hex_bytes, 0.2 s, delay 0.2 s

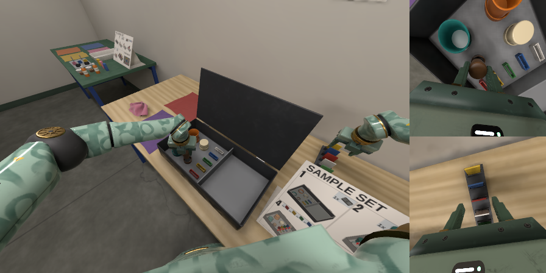R 603 483 362, 26 93 26, 73 -1 -68, 62. L -91 534 378, 1 98 18, 100 1 -8, 37. Base. Head -12 48. Camera 613, 0 74 67, 100 0 0

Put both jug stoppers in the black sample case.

8008008008008008006EB80180E8177FC7FE81CB7A800800800800800
